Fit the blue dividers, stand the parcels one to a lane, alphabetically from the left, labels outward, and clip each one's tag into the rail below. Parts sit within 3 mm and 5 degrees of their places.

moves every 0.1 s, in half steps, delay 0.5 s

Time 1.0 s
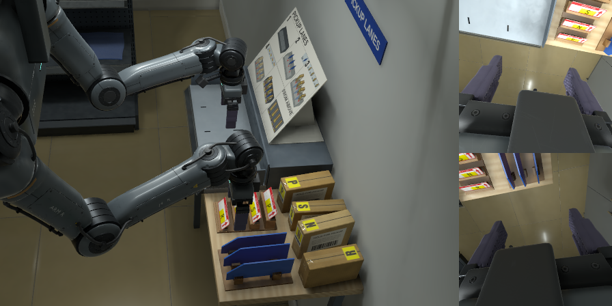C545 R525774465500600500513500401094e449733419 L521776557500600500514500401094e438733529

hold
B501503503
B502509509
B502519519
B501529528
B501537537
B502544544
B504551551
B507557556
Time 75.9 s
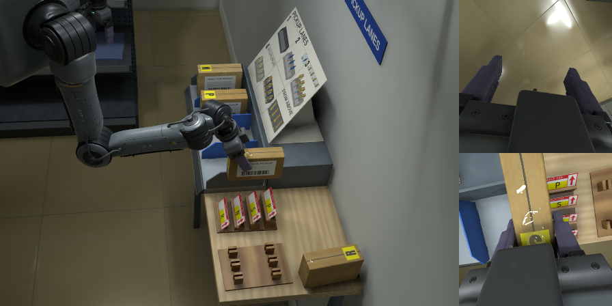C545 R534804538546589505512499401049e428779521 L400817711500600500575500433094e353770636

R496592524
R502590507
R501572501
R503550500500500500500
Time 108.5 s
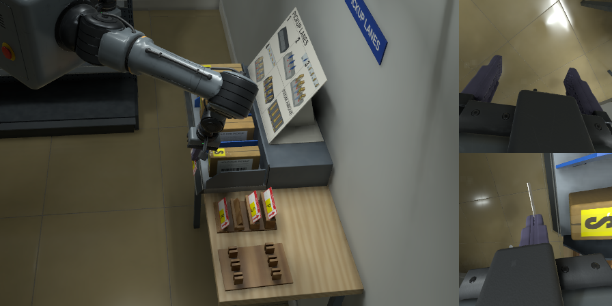C545 R496827565477596518597521513000e520708499 L409817710500600500578500437094e366769633

R486504603503500486500
R486504601503500486500
R486502603503500486500e473514602
R486502603500500486500
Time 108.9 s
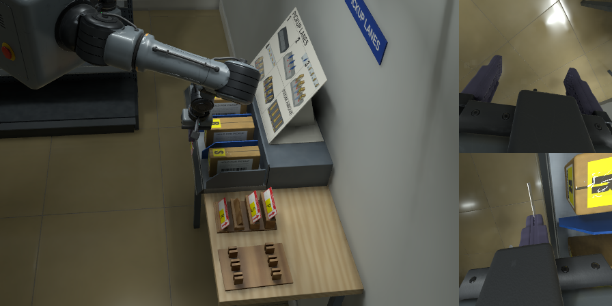C545 R493828588487597519599510514000e522713519 L409817710500600500578500437094e366769633

R486502603503500486500
R486504603503500486500
R486504603501500484500
R484502605503500486500e437510590
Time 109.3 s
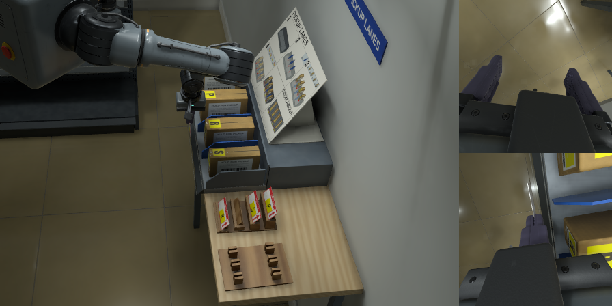C545 R490829612498598521599500514000e520718541 L409817710500600500578500437094e366769633

R487506599503500486500e430508586
R498518585501500484500
R508532566503500483500
R512534539504500487500
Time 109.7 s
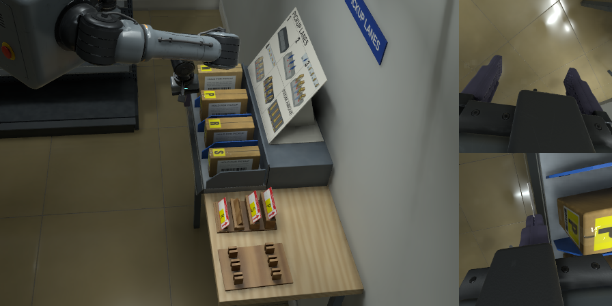C545 R487829635508597522598489514000e511721563 L409817710500600500578500437094e366769633

R514530520503500491500
R511518506500500494500
R504506501
hold
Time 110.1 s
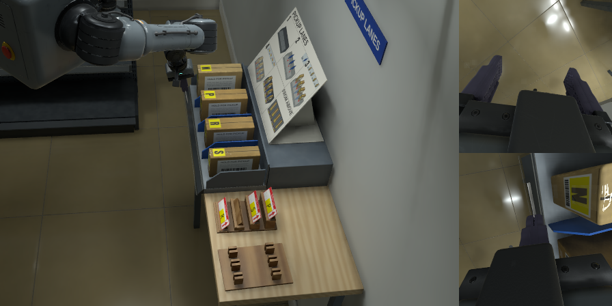C545 R484831656519596523597478513000e495724582 L409817710500600500578500437094e366769633

hold
hold
hold
hold
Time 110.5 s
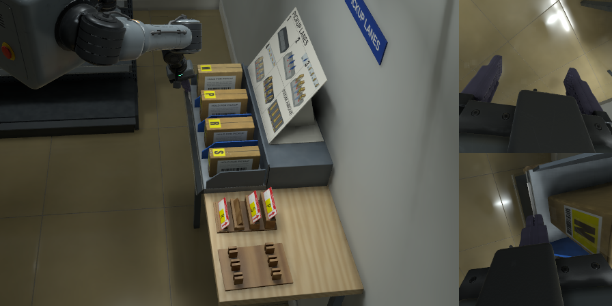C545 R487838662525594524595471513000e486729587 L409817710500600500578500437094e366769633

R499502501
R499506501
R500508500
R503506500
R504506501
R501506501500500503500
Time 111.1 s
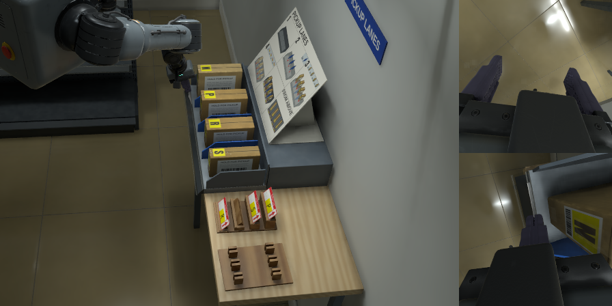C545 R487838662526594524595471513000e486729587 L409817710500600500578500437094e366769633

R499504499499500507500
R494504497499500510500
R490506496499500510500
R489510497
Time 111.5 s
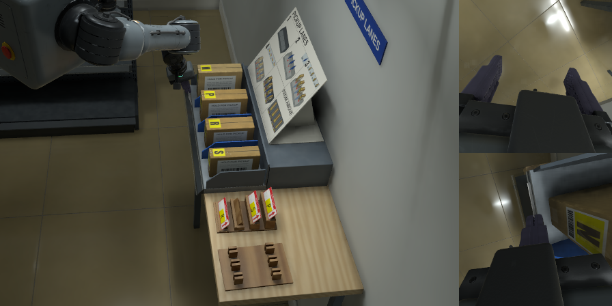C545 R487839663526594524595471513000e485730587 L409817710500600500578500437094e366769633

R490512499
R497512500501500496500
R506510500500500492500
R514512500501500490500
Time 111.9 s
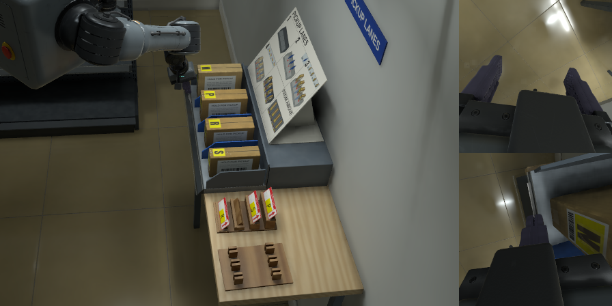C545 R487840663521595524596475513000e486730587 L409817710500600500578500437094e366769633

R520512500501500490500
R525514500501500487500
R528516500501500487500
R525520500501500487500
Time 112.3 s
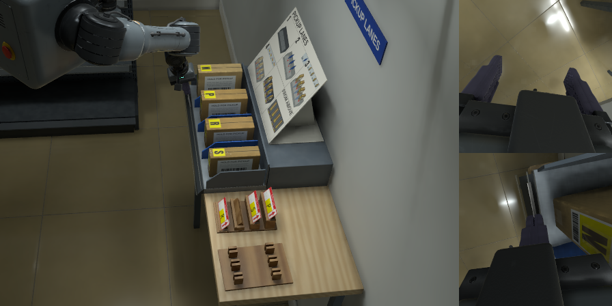C545 R486841663521595524596475513000e485731587 L409817710500600500578500437094e366769633

R521520498501500487497
R517516497500500492497
R513510496500498494497
hold
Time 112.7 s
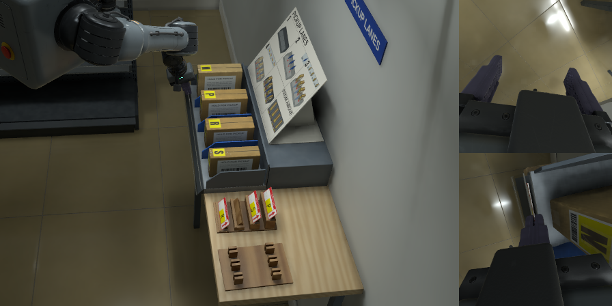C545 R488841663527593525594469513002e484731587 L408817710500600500578500437094e366769633

hold
R510506496500500497504
hold
R508504497500500497504
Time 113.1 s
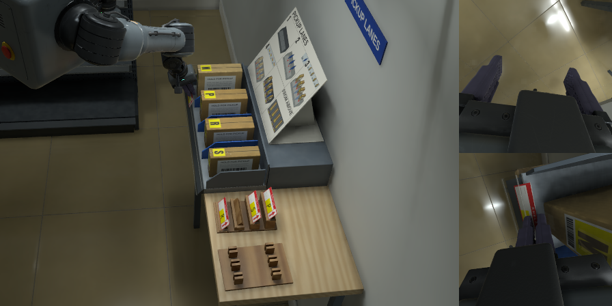C545 R490843664532591525593464512007e481733588 L408817710500600500578500437094e366769633

hold
R506504497
R506504497500498497490
R501502496
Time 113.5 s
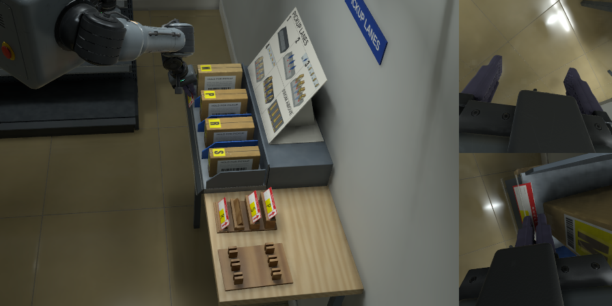C545 R491843664532591526592464512008e481733588 L409817710500600500578500437094e366769633

R499498496500500497510
R501500496500500497508
hold
hold
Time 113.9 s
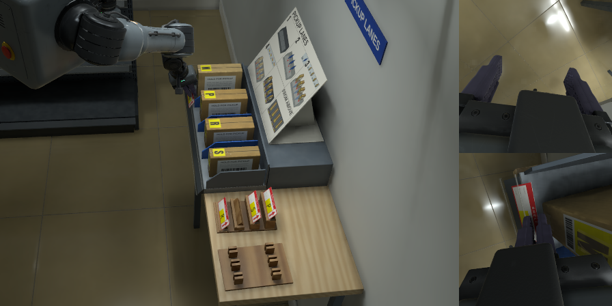C545 R491844664533591526592464512009e481733588 L409817710500600500578500437094e366769633

R499498501
R493494502
R489490500499500501528
R484494504497500511500e501490504
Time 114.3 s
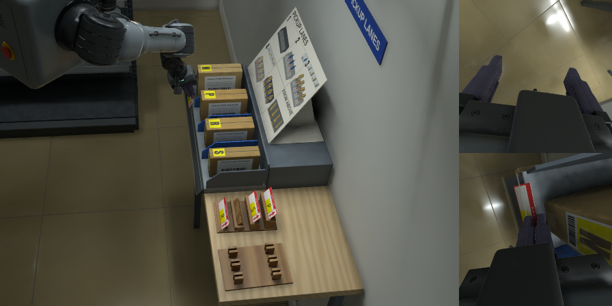C545 R490843663533591526592463512007e482733588 L409817710500600500578500437094e366769633

R482500510497500523500e500492506
R480500514497500525500
R479500513497500525534
R485502507499500516500
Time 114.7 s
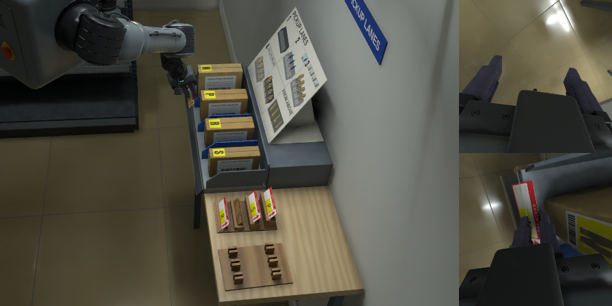C545 R490843663534591526592462512016e482733588 L409817710500600500578500437094e366769633

hold
hold
R501500499499500501500
R501506499499500504500
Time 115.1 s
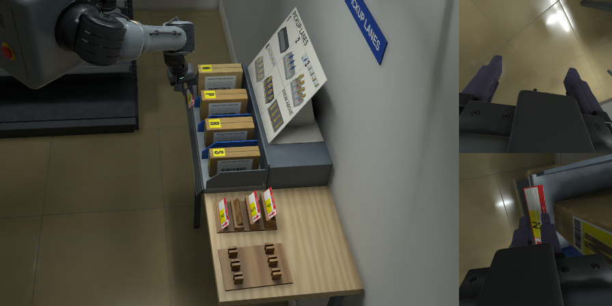C545 R486842665521595524596475513026e482732589 L409817710500600500578500437094e366769633

R500510500499500507500
R494512500499500510500
R492510500499500513500
R490510499499500513500
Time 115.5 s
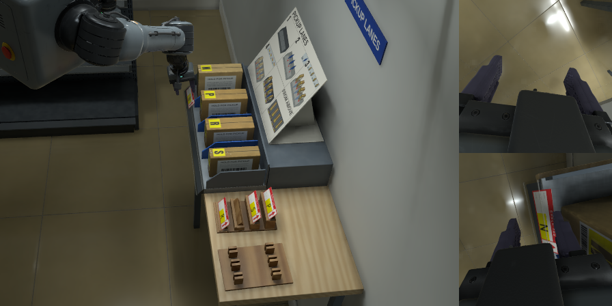C545 R484843666514596523598482513050e481732589 L409817710500600500578500437094e366769633

R493508499499500510500
R496506499
hold
hold
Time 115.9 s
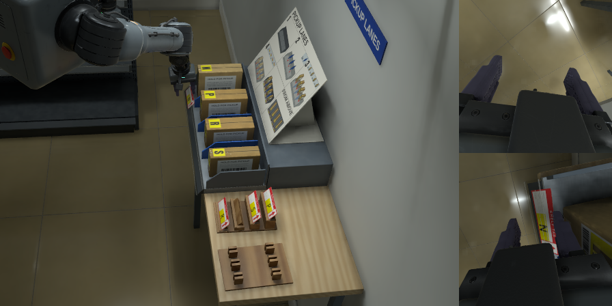C545 R484844666509597522598488513050e479733589 L409817710500600500578500437094e366769633

R491484494501500496500
R486464486501500493483
R490448468501500490500
R492446445500500492500
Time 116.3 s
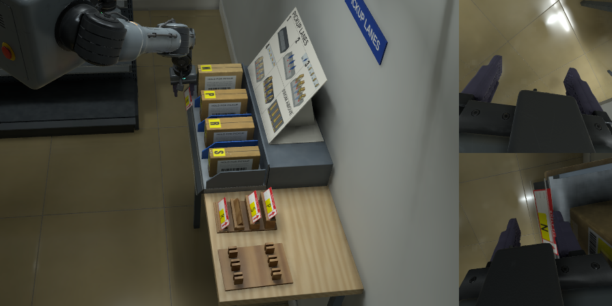C545 R482845665503598521599494513050e477734590 L409817710500600500578500437094e366769633

R503464419500500497500e581468442
R514484402499500504500
R517494394499500507500
R516494395499500507500
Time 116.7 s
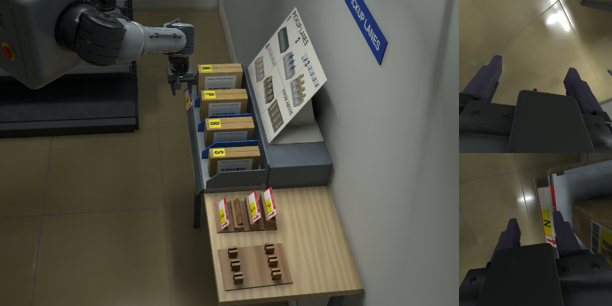C545 R481842664506597522599491513050e483732587 L409817710500600500578500437094e366769633

R516494395499500507500
R517494397499500507500
R517494397499500507500e543480410
R516494398499500507500e536476412
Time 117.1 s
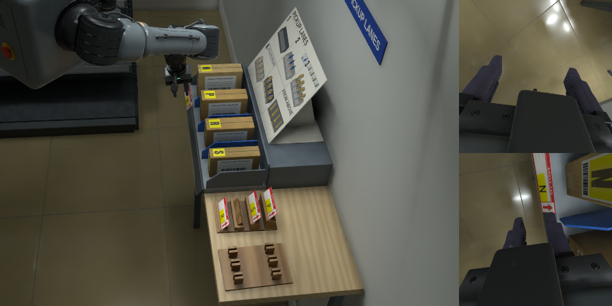C545 R481833648509597522598488513033e501725574 L409817710500600500578500437094e366769633

R517492397499500507500
R517492397499500507500
R517494397499500507500
R516494398499500507500
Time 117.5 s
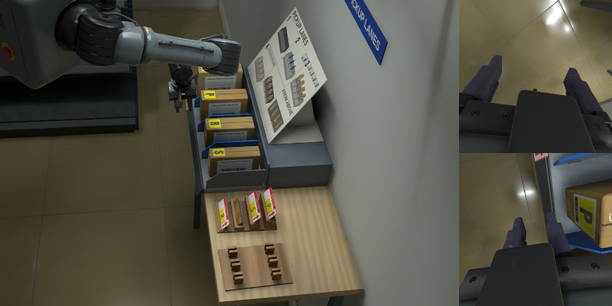C545 R485832624504597522599493513033e514723554 L409817710500600500578500437094e366769633

R516494398497500506500
R516492398499500507500e496470404
R517492397499498507500e490466404
R517492397500500506500e482466404
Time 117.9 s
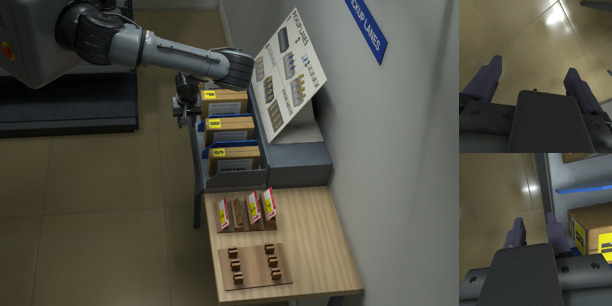C545 R489830601499598521599498513033e521718533 L409817710500600500578500437094e366769633

R516492398500500506500
R517494397499500507500
R517494397499500507500
R519492398500500506500
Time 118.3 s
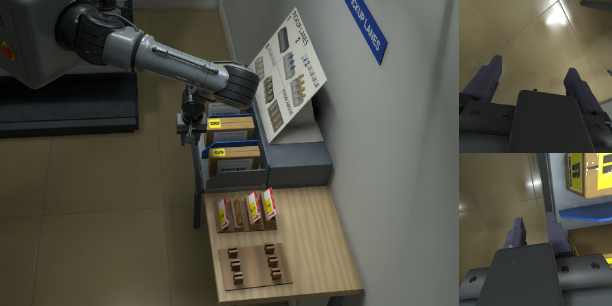C545 R492828578494598520599503513033e521713510 L409817710500600500578500437094e366769633

R524492401499500507500
R534494408499500507500
R560496430497500509500
R583500452497500511500
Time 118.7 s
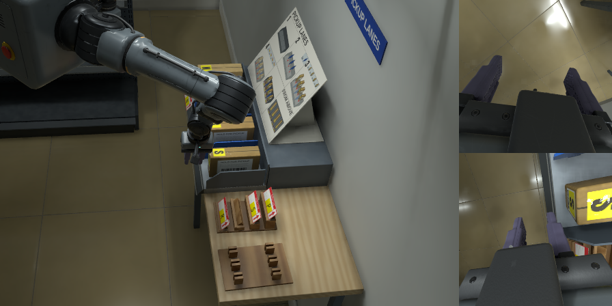C545 R496826555489597520599508513033e516705489 L409817710500600500578500437094e366769633

R597500480499502510500
R602502496499502510500
R602502499499500510500
R603502500499500510500
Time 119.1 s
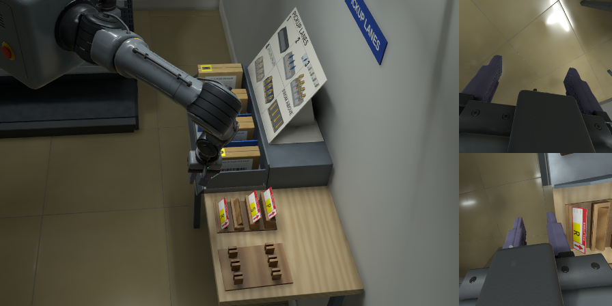C545 R502825533485597519598513513033e507698473 L409817710500600500578500437094e366769633

R602504499497502511500
R602504499496502510500e536526586
R593502499497500509500
R585500499499500507500
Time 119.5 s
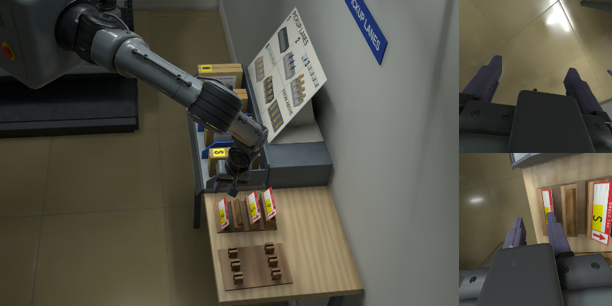C545 R522825526477595518597521512033e509699476 L409817710500600500578500437094e366769633

R561502498
R542502499499502501500
R523502497
hold
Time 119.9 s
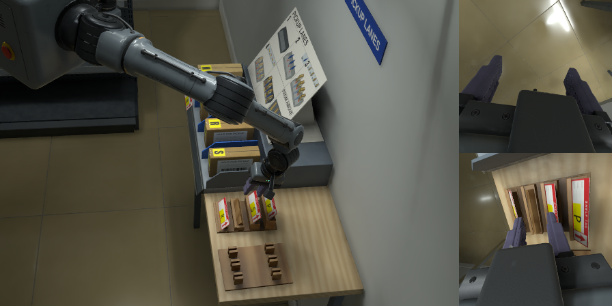C545 R545826526468593517595530511033e517705492 L409817710500600500578500437094e366769633

hold
R500500500
R500502500
R497510500
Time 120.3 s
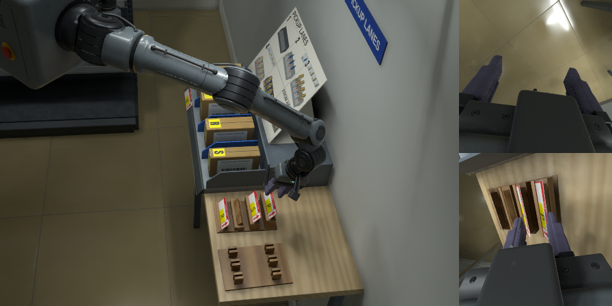C545 R559825526465592517593534511033e521712509 L409817710500600500578500437094e366769633

R493522499
R489526500
R490526502500498500500
R492524500
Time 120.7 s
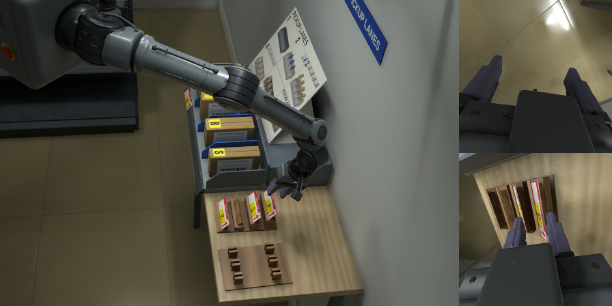C545 R560825526465592517594534511033e521713510 L409817710500600500578500437094e366769633

R493520499
R497512497
hold
hold
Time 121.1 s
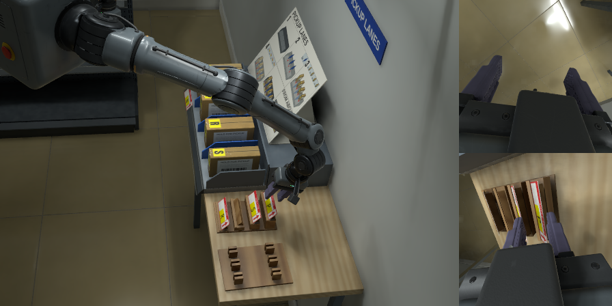C545 R558830526465592517594534511033e521715510 L409817710500600500578500437094e366769633

R500498503500500500467
hold
R500500500
hold
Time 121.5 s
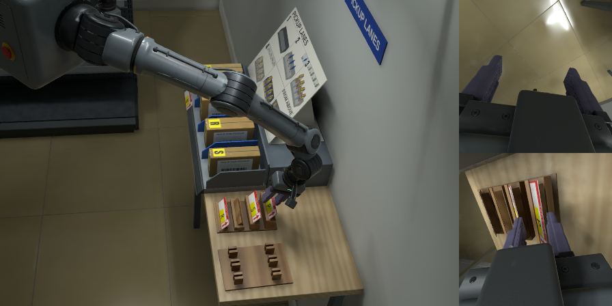C545 R557834526465592517593534511033e520718511 L409817710500600500578500437094e366769633

hold
hold
hold
hold
hold
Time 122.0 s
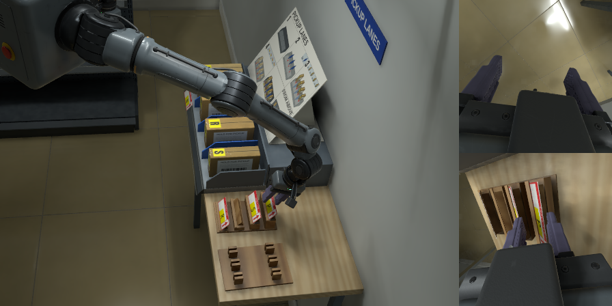C545 R557834526465592517593534511033e520718511 L409817710500600500578500437094e366769633

hold
hold
hold
R507480501
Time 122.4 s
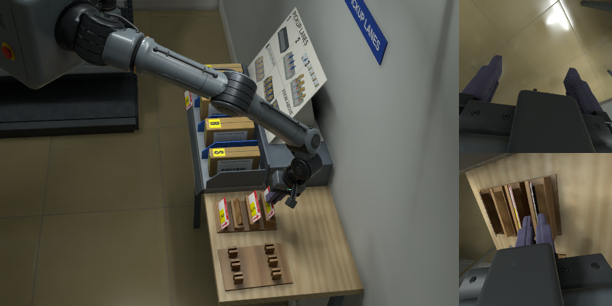C545 R557834526465592517593534511001e520718511 L409817710500600500578500437094e366769633

R510462501
R487460499
R452468501500500503500
R421484501
R401496501500500503500
R393498501500498503500
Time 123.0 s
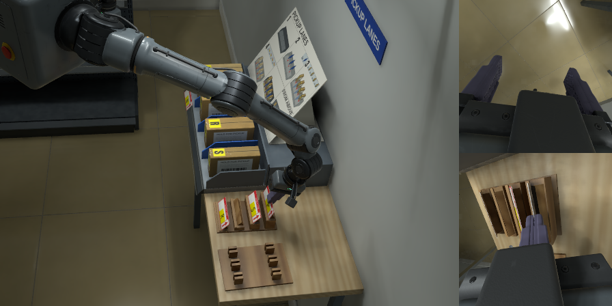C545 R557832526465592517593534511000e520717511 L409817710500600500578500437094e366769633

R394500503500498503500
R394500503
R394500503501500504500
R394500508
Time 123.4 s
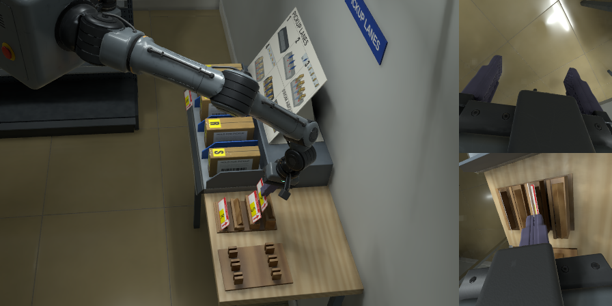C545 R548825527464592517593534511000e519708498 L409817710500600500578500437094e366769633

R401502521500498500500
R420504550501498493500
R444504577501500487500
R466504595503500486500e522514538
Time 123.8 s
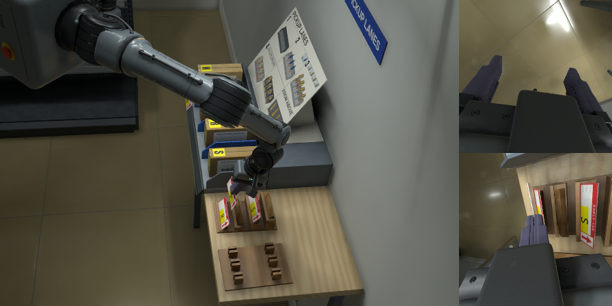C545 R525825527463592516593535512000e514703484 L409817710500600500578500437094e366769633

R479504602503500483500e528520555
R486504603503500480500e529520565
R486506603504500482500e526526570
R487506605504500482500
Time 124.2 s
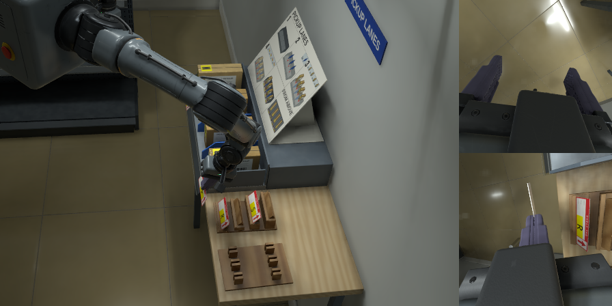C545 R504826532464592516593534513000e511701479 L409817710500600500578500437094e366769633

R486506603501500482500
R484504605503500480500
R486504603504500482500
R484504602503500483500
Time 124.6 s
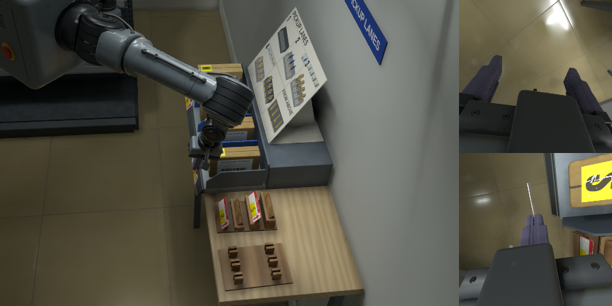C545 R498827554476596517597521513000e517706491 L409817710500600500578500437094e366769633

R486504603503500480500e498524608
R486504606503500480500
R487504605503500480500
R484504602503500480500
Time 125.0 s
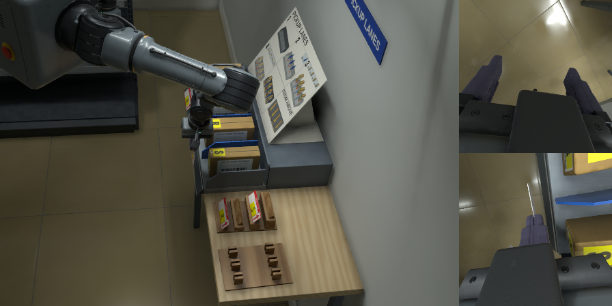C545 R494828578491598520599507513000e521713509 L409817710500600500578500437094e366769633

R487506599501500482500
R497520586503500483500e464520588
R506532565503500483500
R512534539503500486500
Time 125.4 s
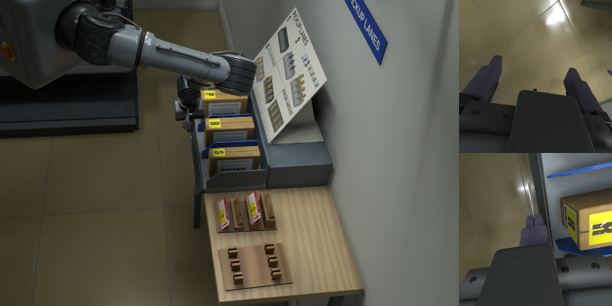C545 R491829601504598522599493513000e521719533 L409817710500600500578500437094e366769633

R513530521501500490500
R510518507
R504504501501500499500
R501500499501500499500
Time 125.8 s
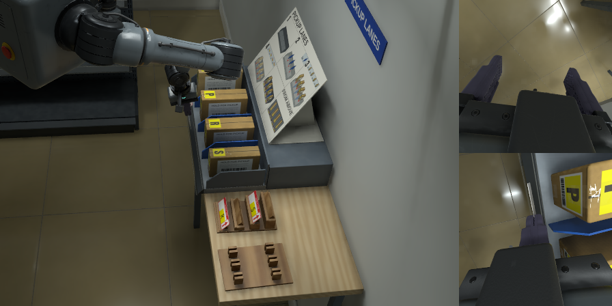C545 R489832623518596523597479513000e514724554 L409817710500600500578500437094e366769633

hold
hold
R500504503
R501508504
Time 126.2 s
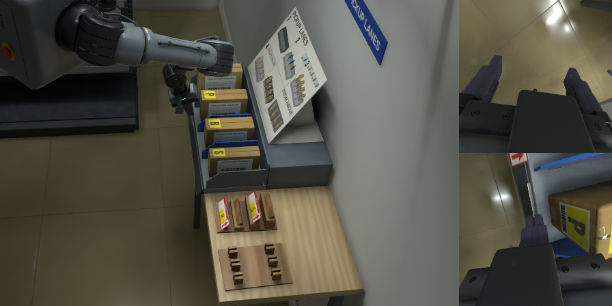C545 R491838629525594524595471513000e509728561 L409817710500600500578500437094e366769633

R501510501
R501508499
R503506500
R503506500
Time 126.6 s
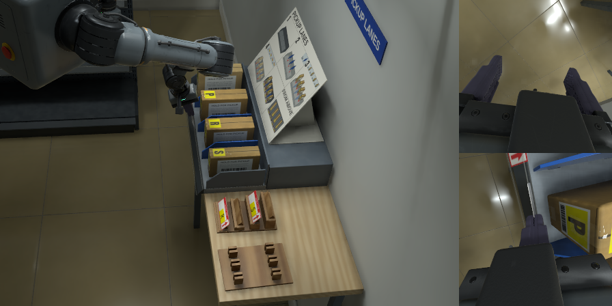C545 R491838629526593525595471513000e509728561 L409817710500600500578500437094e366769633

R503506500499500504500
R501508499499500507500
R496510499500500508500
R491512497499500510500
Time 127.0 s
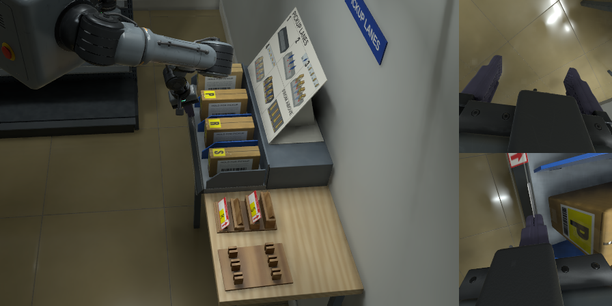C545 R491839629526593525595471513000e508729561 L409817710500600500578500437094e366769633

R490514496
R491514497
R497514497500500497500
R507512498501500493500
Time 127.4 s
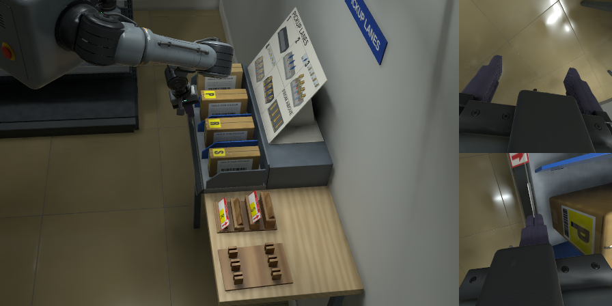C545 R491840630523594524596474513000e508729561 L409817710500600500578500437094e366769633

R513514498501500490500
R518516498501500487500
R523516500501500487500
R525518500501500487500e492504511
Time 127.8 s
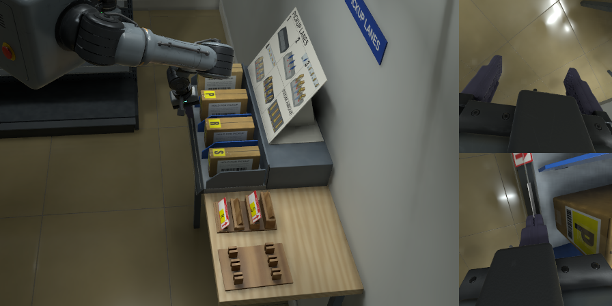C545 R490841630519595524596477513000e508730560 L409817710500600500578500437094e366769633

R524522498501500487500
R521520498500500489497
R517516497500498492497
R511510497500498494497
